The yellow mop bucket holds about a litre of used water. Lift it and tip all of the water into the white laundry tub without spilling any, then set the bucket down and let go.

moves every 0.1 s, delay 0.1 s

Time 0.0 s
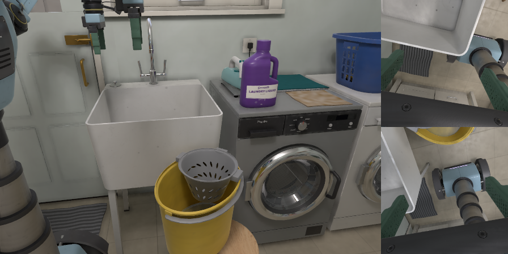C526 R463525428500600500517500401110e452481355 L412537497501600500516500401110e343480526

hold
R500499497
R499498493
R497496484
R496493475
R495490465
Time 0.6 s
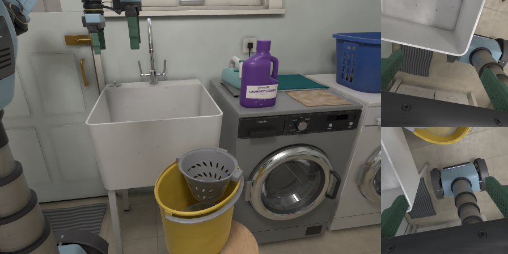C526 R463524423500600500517500401110e452480352 L412538498501600500516500401110e343480526

R493488457
R491486452e499492453
R491485450e495492452
R491486449
R492486449
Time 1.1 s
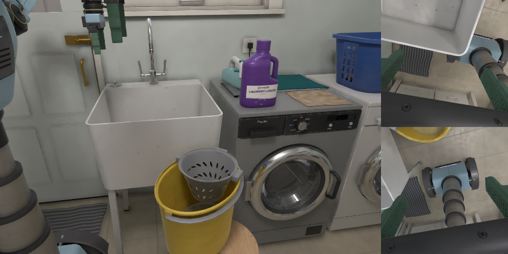C526 R459517398500600501517500401110e453477328 L412538497501600500516500401110e343480526

R492485450
R491486451e482492455
R492487455e478489459
R494489463e482495468
R496492474
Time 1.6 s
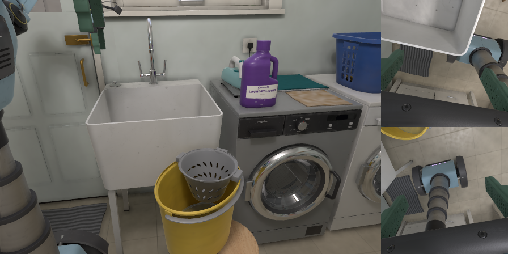C526 R455510372500600501517501401110e445475303 L412537497501600500516500401110e343480526

R497495484
R499498491
hold
R500500500
hold
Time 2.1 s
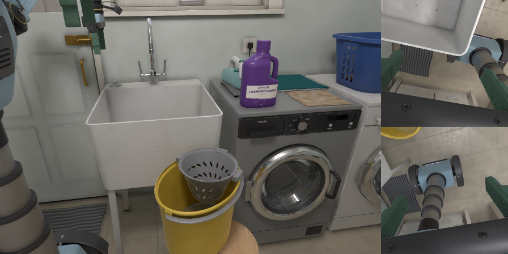C526 R454508365500600500517500401110e442475296 L412537497501600500516500401110e343480526

hold
hold
L501501500499501500500
L503504500497502499500
L506506500495504498500e499514505
L508508499494506497500e501520507
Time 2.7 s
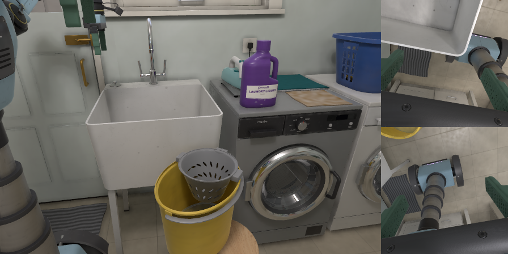C526 R454508365499600500517500401110e442475296 L413538497501600498515498401110e343481526

L511510497492508496500e503522507
L514513495491510495500e505525507
L516515493490513495500e508530508
L519517490489515494500e511534508
L523518486489517493500e517534507
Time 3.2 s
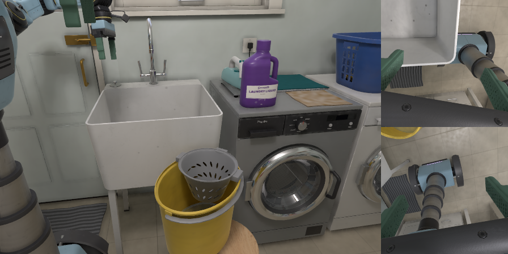C526 R454508365499600500517500401110e442475296 L421545495508598479493480402110e345495530

L526519481490520492500e523533505
L529519476491522491500e529533504
L530519472492524490500e534530501
R500500500 L532517468493526490500e539524498
L532516464496528489500e546518494
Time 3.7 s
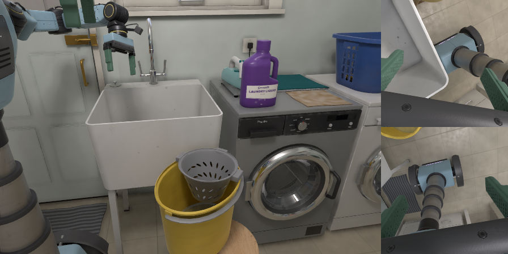C526 R454508366499600500517500401110e442475296 L436556482510590459450469419110e359513533

L531515461498529489500e548513491
L529514460500530489500e549507488
L528512461502531488500e549500485
L526511464505531488500e547493483
L523510468507530489500e546486480
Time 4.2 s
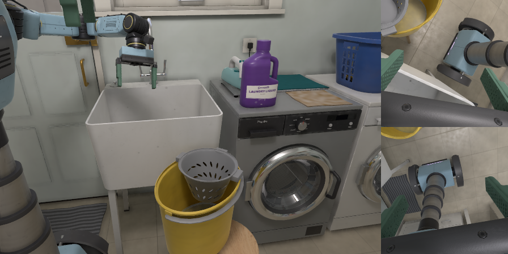C526 R454508366500600500517500401110e442475296 L453563461502589455409483463110e386519527

L522508473509529489500e543481478
L520507479510527490500e536478479
L518506484511525491500e533476478
L518504490512523491500e528475477
L517502495512521492500e522474479
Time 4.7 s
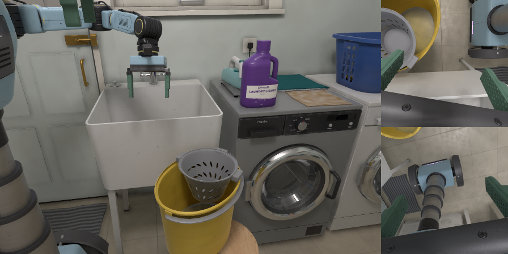C526 R454508365499600500517500401110e442475296 L465567449499596473401503514110e409509516

L515501499511518493500e518476480
L514499501511515494500e514478482
L512498502509512495500e511482485
L509498503507509497500e507487489
L507498503505506498500e505491492
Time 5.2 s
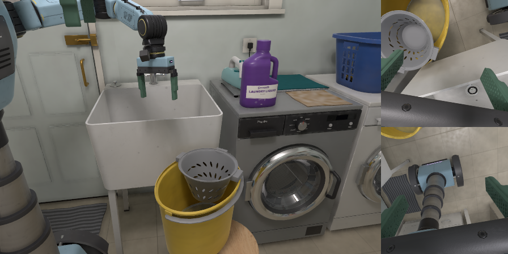C526 R454508365499600500517500401110e442475296 L473567449505600493410507544110e419496506

L503499501503504499500e503495495
L501499500
hold
hold
L500501500
R500503500e500503500 L500504500e500504500
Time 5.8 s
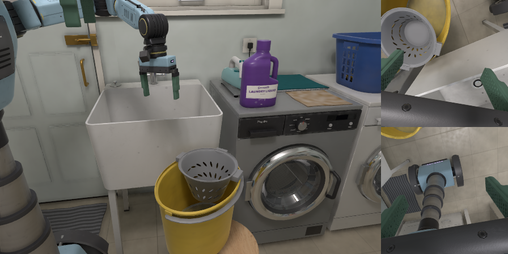C526 R454508365499600500517500401110e442475296 L474567449506600496413507549110e420494503

R500509500e500509500 L500509500e500509500
R500515500e500515500 L500515500e500515500
R500520500e500519500 L500520500e500519500
R500525500e500522499 L500524500e500522500
R500525500e500523499 L500525500e501523500
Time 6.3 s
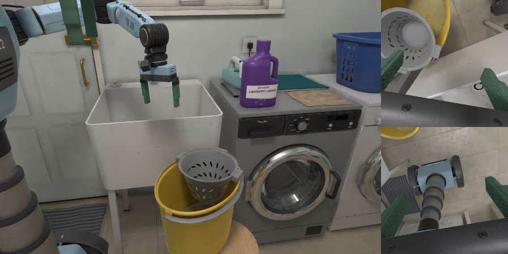C526 R453516365499600500517500401110e442481296 L474575449506600496413507548110e420500503

R500522500e500522500 L500522500e500522500
R500521500e500522500 L500521500e500521500
R500521500e500522500 L500521500e500521500
R500522500e500522500 L500522500e500522500
R500522500e500522500 L500522500e500522500
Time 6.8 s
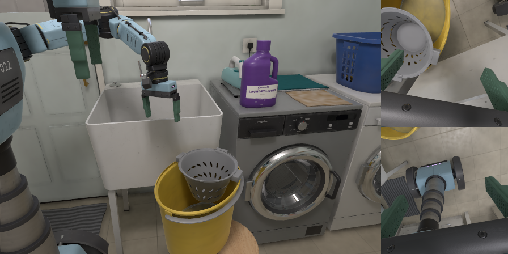C526 R453529365499600500517500401110e442494296 L474588449506600496413507548110e420512503

R500521500e500521500 L500521500e500522500
R500520500e500520500 L500520500e500521500
R500521500e500521500 L500521500e500521500
R500521500e500521500 L500521500e500521500
R500520500e500521500 L500520500e500520500
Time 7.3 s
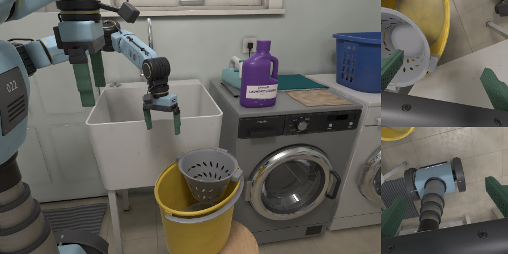C526 R453541366499600500517500401110e442505296 L474600449506600496413507548110e420524503

R500520500e500521500 L500520500e500520500
R500520500e500521500 L500520500e500521500
R500517500e499519501 L500517500e499519500
R500512500e499514501 L500512500e499515501
Re500507501 L500506500
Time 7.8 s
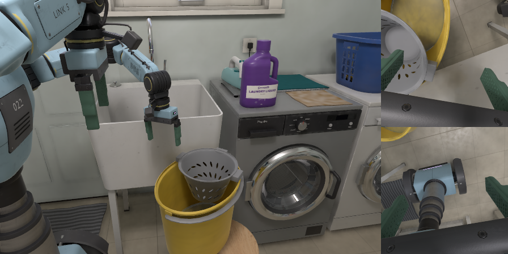C526 R453551365499600500517500401110e442517296 L474610449506600496413507548110e420535503

R500501500
hold
hold
hold
L500504500500500500460
L500509500500500500460
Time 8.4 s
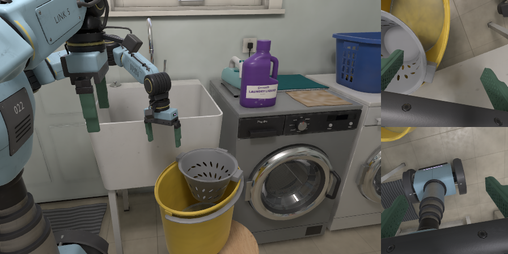C526 R454551365499600500517500401110e442519296 L474611449506600496413507548110e420537503

L501513500500500500460
L502516501500500500460
L502517501500500500460
L502517500500500500470
L501517500
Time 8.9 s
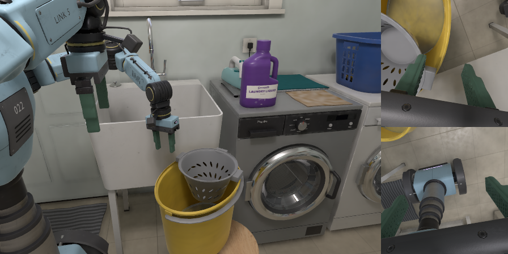C526 R454551365499600500517500401110e442519296 L475619450506600496413507548045e421541503

L502517501500501499500
L502517501e503506497
L502517500
L502517500
L501518500
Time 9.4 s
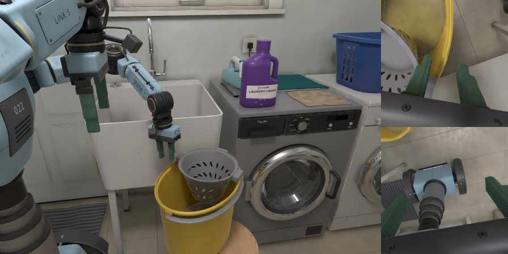C526 R454551365499600500517500401110e442519296 L476628450506600496413507549036e423546501

L501521500
L501524499
L501527499
L502528499
L501527499e505513492
